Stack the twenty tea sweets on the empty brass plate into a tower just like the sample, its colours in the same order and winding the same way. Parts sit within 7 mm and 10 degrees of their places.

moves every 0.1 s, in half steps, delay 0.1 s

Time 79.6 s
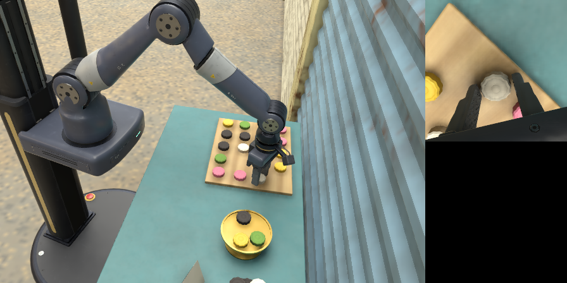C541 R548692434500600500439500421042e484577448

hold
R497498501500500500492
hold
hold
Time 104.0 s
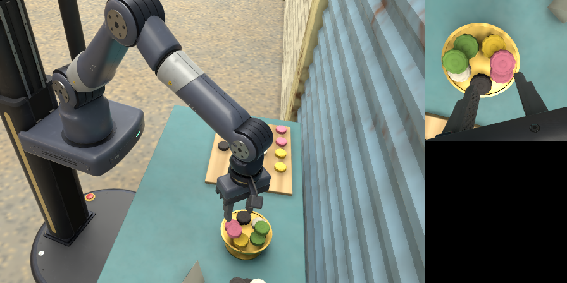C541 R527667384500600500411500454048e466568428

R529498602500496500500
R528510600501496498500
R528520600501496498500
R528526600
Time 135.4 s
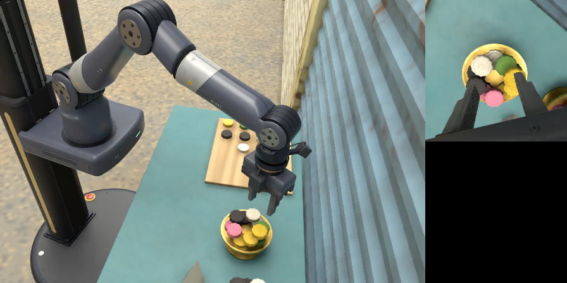C541 R540661386500600499567499426048e471572429

R496518605500518500500
R495530607500518500500
R495534604500518500500
R496538602502518501500
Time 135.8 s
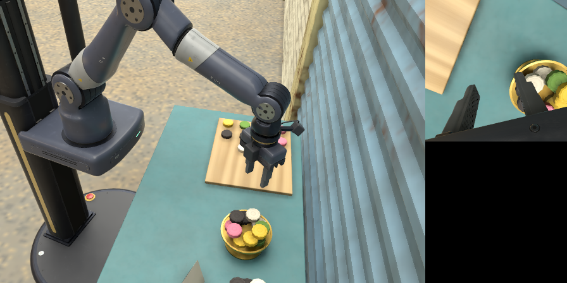C541 R539664410500600499557500418048e470566440

R497540600503518499500
R496542598501516498500
R496542602500516500500
R496544602500518500500
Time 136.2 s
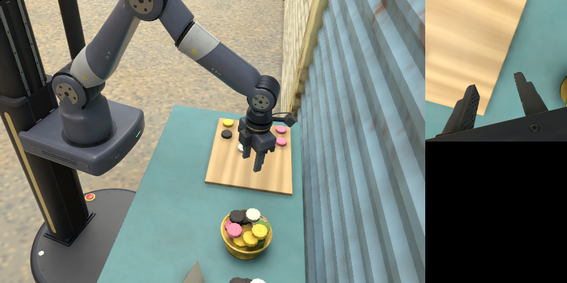C541 R539673432500600500545500411048e471564450

R496542598500518500500
R497538596503518499500
R497534593503518499500
R496524576500516500500
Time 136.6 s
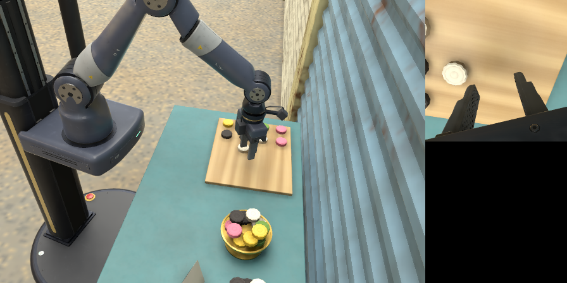C541 R538683455500600500532500405048e475566460

R496514557500512500500
R498506529
hold
R498498499
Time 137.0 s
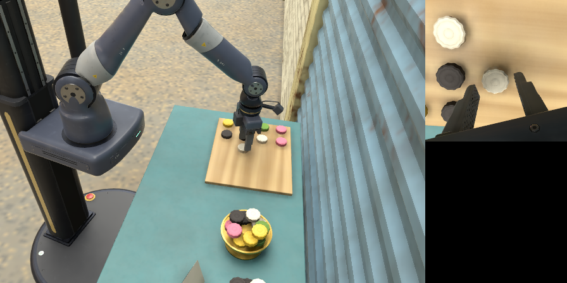C541 R538687468500600500524500403048e477567466

hold
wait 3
R498498496
hold
hold
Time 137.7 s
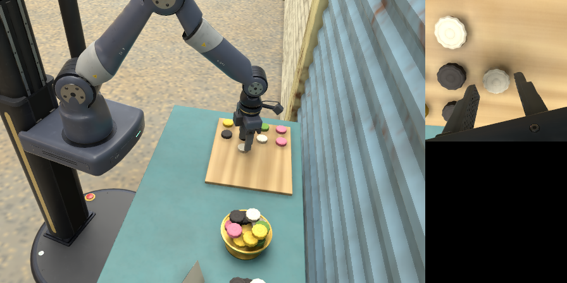C541 R538687467500600500524500403048e477567466

hold
R497516501500502500500
R496530499500504500495
R496526499
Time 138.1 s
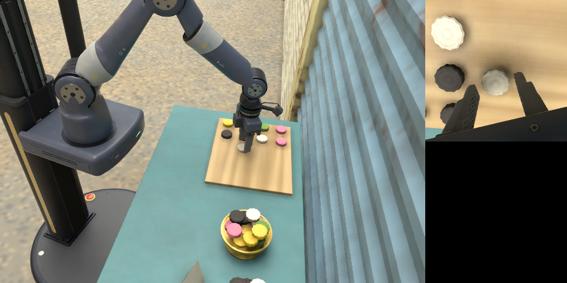C541 R538689467500600500523500403047e478568466

R498512499
hold
hold
R498498499500500500492
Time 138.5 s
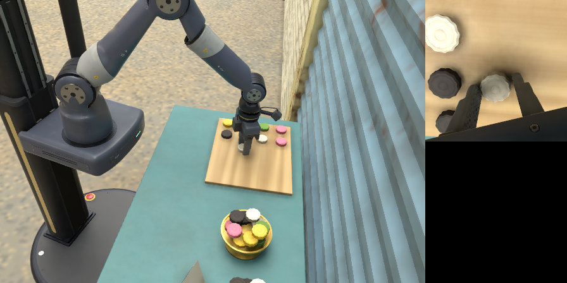C541 R538692467500600500522500403043e480570466

R498498499
R498496496500500500496
R497480486
R496462469
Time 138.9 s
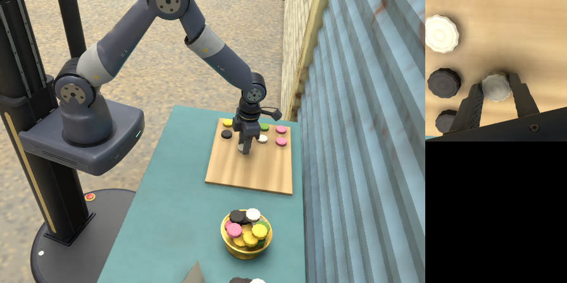C541 R537691467500600500522500403036e480570466

R494454443
R492454421501502498500
R491456408500504500500
R490458398
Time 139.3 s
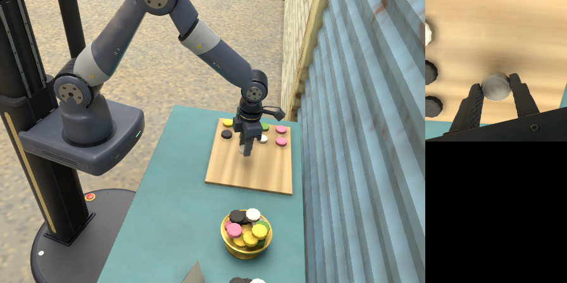C541 R537682453500600501521501402036e475565460

R490462394500502500500
R490468394500504500500
R492472395
R490474394498502499500
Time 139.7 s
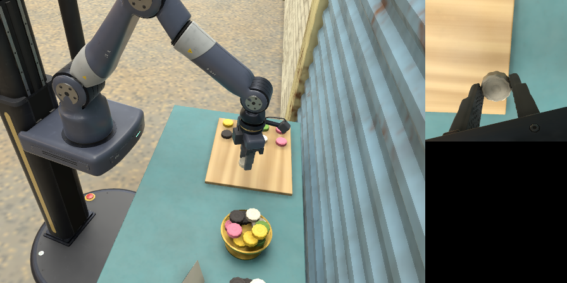C541 R535674430500600501519501402036e470563450

R490478391498504499500
R491480392
R490484394
R490490401500502500500
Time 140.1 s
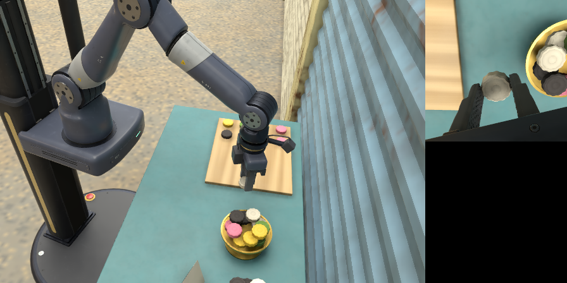C541 R533669403500600500517500401036e468566437

R494496417500504500500
R496500440
R496500469
hold
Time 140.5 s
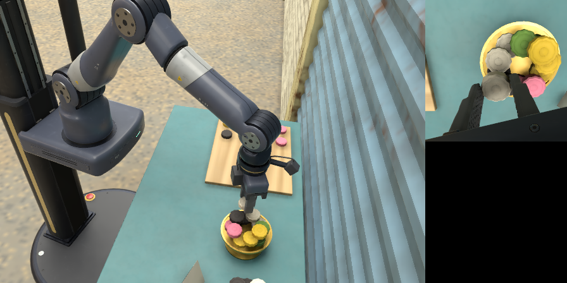C541 R532669390500600501515501401036e469569430

hold
hold
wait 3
R498500503
hold
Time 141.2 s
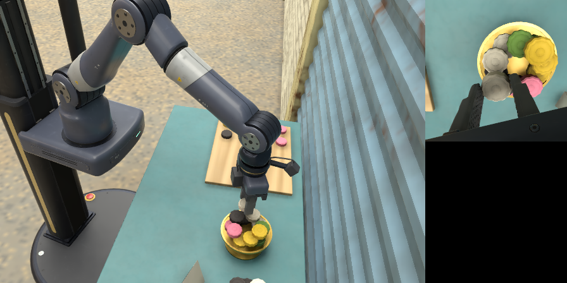C541 R532669390500600500515500401036e469570430

hold
hold
R498510499
R498524499
R497526501
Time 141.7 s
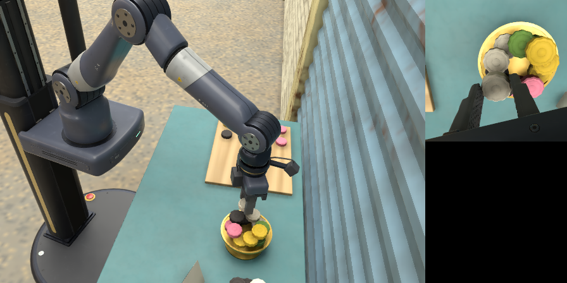C541 R532670390500600500515500401036e469570430

R499518502498500499500
R499510502
R497504501500500500510
R498500499500500500507
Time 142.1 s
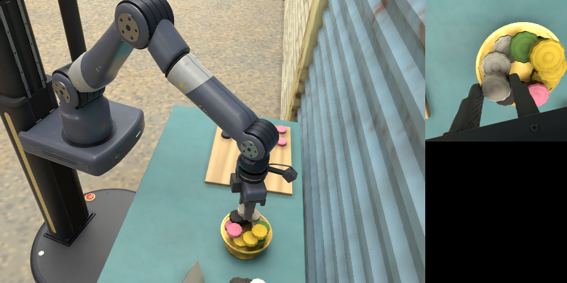C541 R532675390500600500515500401036e471571429

hold
hold
R499494502500500500505
R498476503
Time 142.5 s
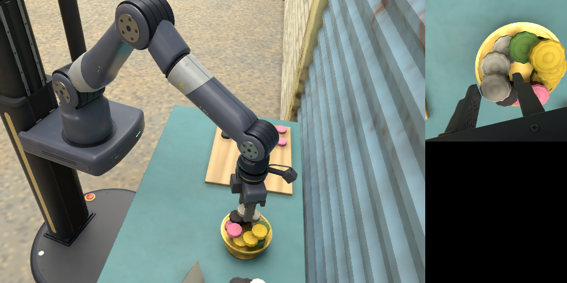C541 R532675390500600500515500401043e471572429

R500456507500502500500
R506438523500508500500
R515432543500512500500
R527450565500514500500
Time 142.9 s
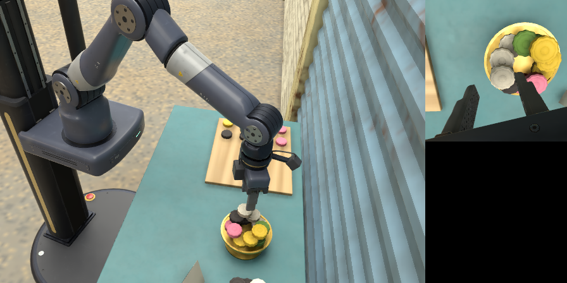C541 R534665394500600500511500401048e468568432

R535474582500516500500
R538496592500516500500
R538512592500516500500
R537522591502516501500
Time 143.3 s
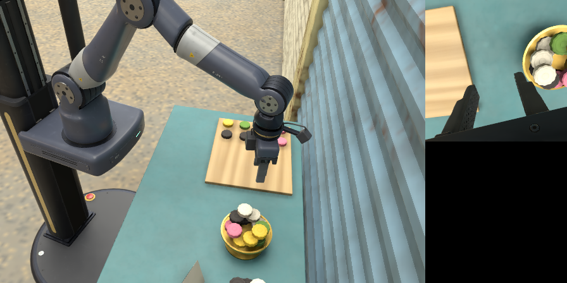C541 R543661414500600499498499400048e471566443

R537528591503516499500
R536532588501514498500
R535534585500514500500
R535536585500516500500
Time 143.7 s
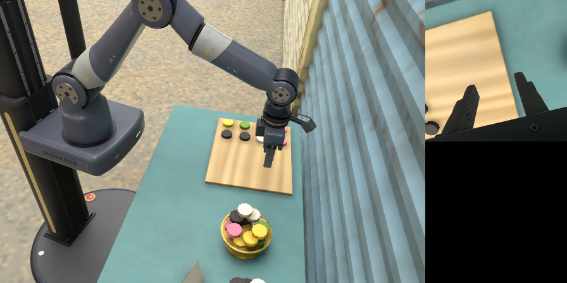C541 R550667431500600500488500401048e476568448

R535538585501516498500
R535536582501516498500
R535538585500516500500
R535538585500514500500
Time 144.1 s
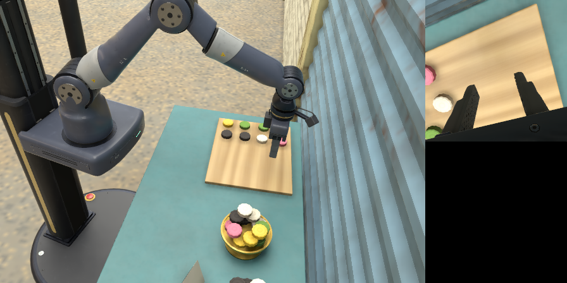C541 R558676450500600500475500403048e483574457

R535538585501514498500
R535534582501516498500
R533528578501516498500
R527520565501514498500
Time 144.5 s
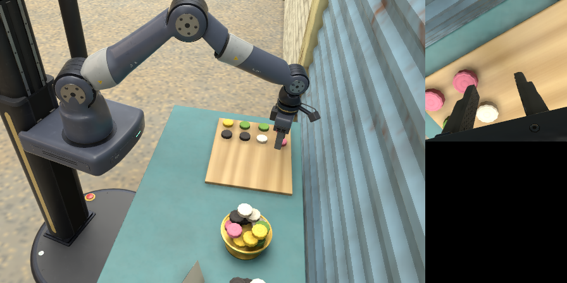C541 R567685471500600500463500407048e492586468

R519512548500510500500
R508504524500506500500
hold
hold
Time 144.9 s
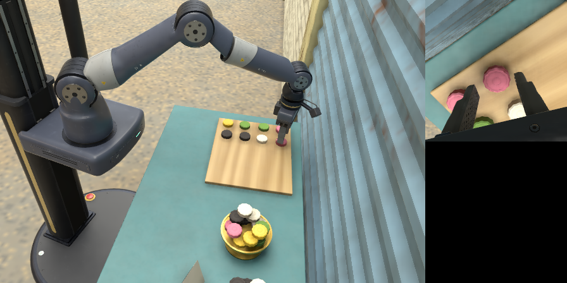C541 R570687478500600499458499409048e494590471

R498498499
R498500499
R498514499
R498528496501498498494
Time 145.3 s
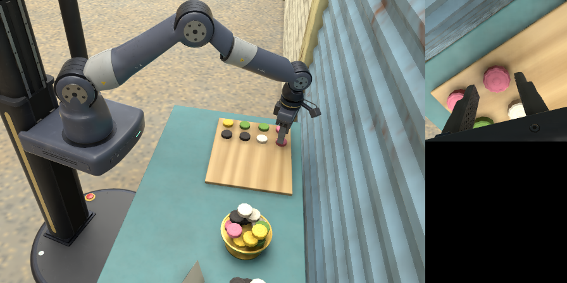C541 R570687478500600500458500409048e494589471

R498524496
R497510498
hold
hold
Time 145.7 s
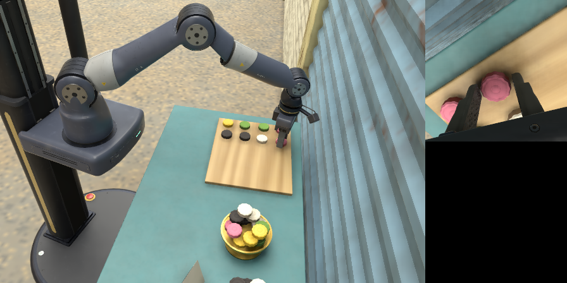C541 R570692478500600500459500409042e495591471

R498498499500500500492
hold
R497496498
R493482486
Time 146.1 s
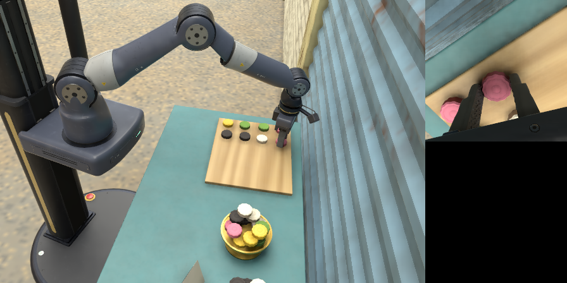C541 R570692478500600500459500409037e495591471

R485466469500500500497
R475458446
R470458425500502500500
R464462412
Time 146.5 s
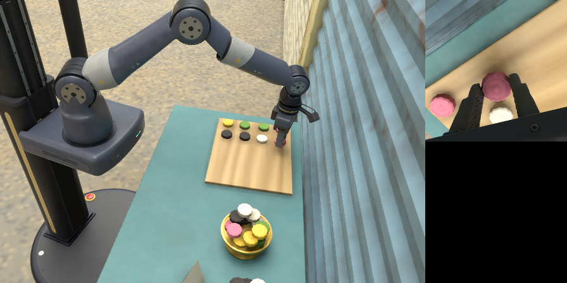C541 R567685469500600500459500409036e492586468

R461464406
R459468405
R459470402500502500500
R459472402
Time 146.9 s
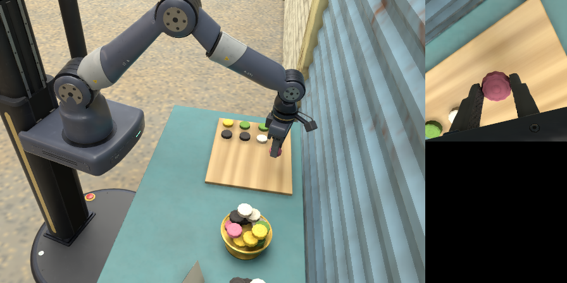C541 R558677445500600500457500410036e484575455

R461474403
R460476400500502500500
R459480405
R459480402
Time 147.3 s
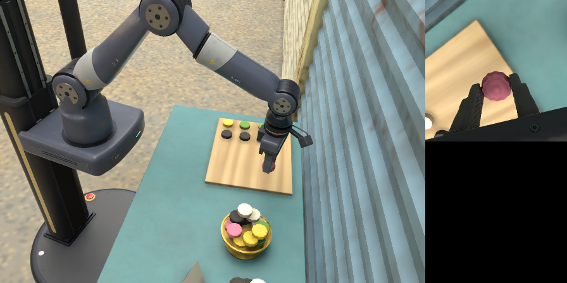C541 R550673427500600501456501410036e479572447

R458482399
R458484399499502502500
R459486402
R461488403498502499500
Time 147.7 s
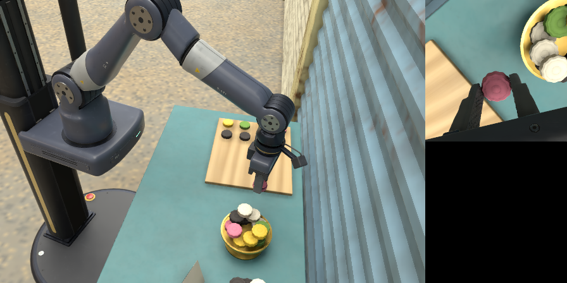C541 R542669404500600501456500410036e474570438

R460492400
R461496406
R463500409500502500500
R470504425
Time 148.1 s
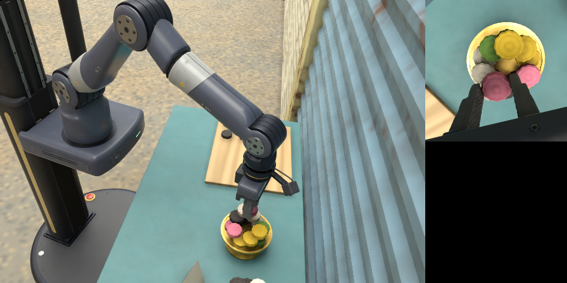C541 R532668380500600501455501411036e469573425

R477506447
R486504474
hold
hold
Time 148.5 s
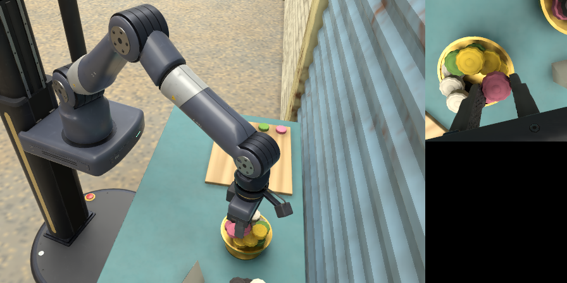C541 R529669373500600501454501411036e469575421

hold
R500510500
R500522500
R500526500
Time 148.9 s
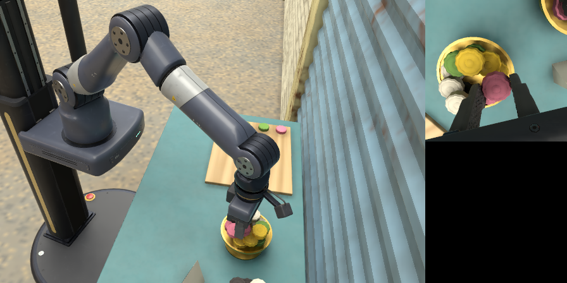C541 R530671373500600500454500411036e469575421

R499520502
R497510501
R498502499498500499507
hold
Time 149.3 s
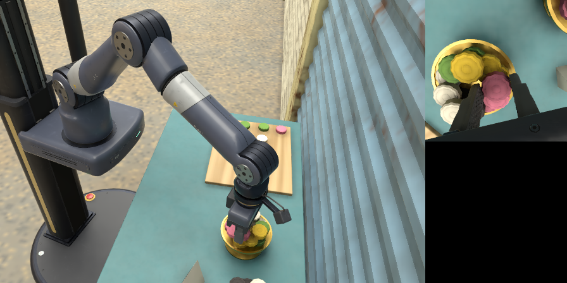C541 R530675373500600500454500411036e470577420

R499500502
hold
R497494501500500500505
R498474503
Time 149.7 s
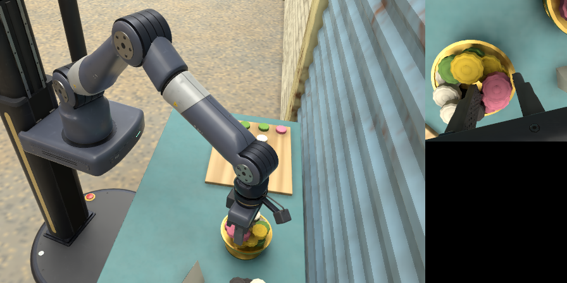C541 R530675373500600500454500411048e470577420

R497452508
R499430523500502500500
R502422542500504500500
R504436567500506500500
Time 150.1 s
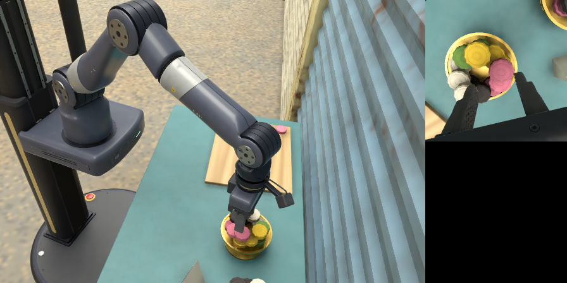C541 R530661378501600500453500412048e466570426

R506454590502506501500
R506476604502504501500
R507496607500504500500
R509510608500506500500
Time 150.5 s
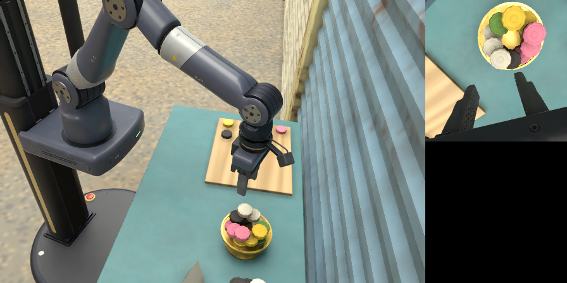C541 R532655397500600500450500413048e464563435

R508518605502506501500
R508526605502506501500
R506528604500504500500
R507532603500504500500
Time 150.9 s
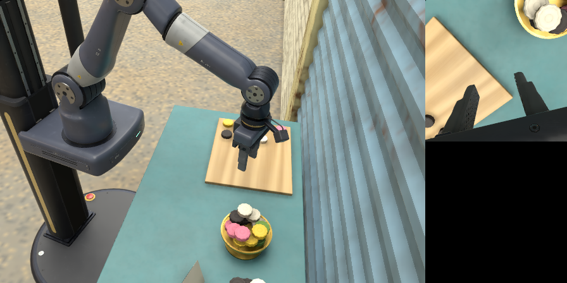C541 R534660420500600500446499416048e464560445

R507534603501506498500
R507536603
R507536603500504500500
R508538601502506501500
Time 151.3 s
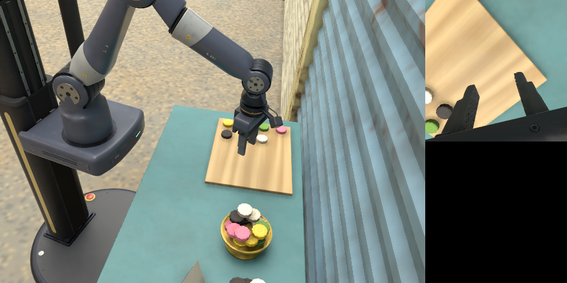C541 R536669446500600499443499418048e468560457

R507540600503506499500
R507538600501504498500
R508536598500504500500
R508536598500506500500
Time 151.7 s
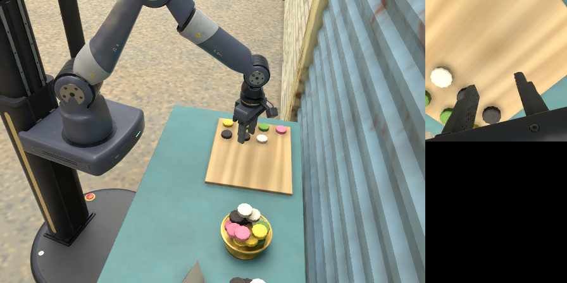C541 R538678468500600499440499420048e473564466

R507536600
R508532598503504499500
R506528594503506499500
R505518577
